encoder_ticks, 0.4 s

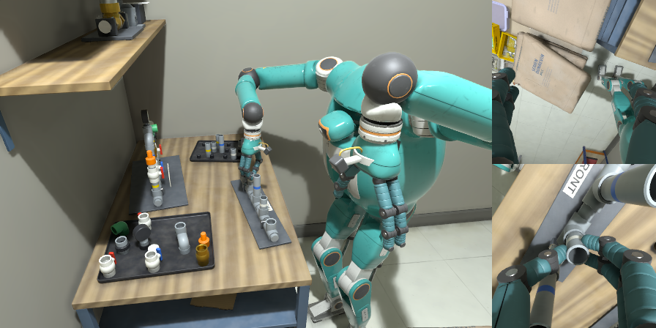R joints 73 60 -70 120 77 -82 46, 386 -158 102, 5 4 -100, 86 50 7, 13, tips 0 -14 144, 12 16 146, -12 16 146. L joints 89 91 -56 84 -77 111 -73, 427 467 378, 0 0 -100, 0 -100 0, 126, tips 0 75 145, 12 -74 147, -12 -74 147. Torso joints 482. Base. Camera 782 833 745, -31 -82 -49, -93 37 -3
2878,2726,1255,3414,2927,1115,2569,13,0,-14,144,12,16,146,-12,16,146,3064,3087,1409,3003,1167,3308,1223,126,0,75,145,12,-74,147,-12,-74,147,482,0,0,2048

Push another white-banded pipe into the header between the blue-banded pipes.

2865,2721,1245,3407,2909,1125,2566,0,0,15,127,12,-8,135,-12,-9,135,3067,3086,1410,3001,1166,3310,1223,126,0,75,145,12,-74,147,-12,-74,147,481,0,0,2048
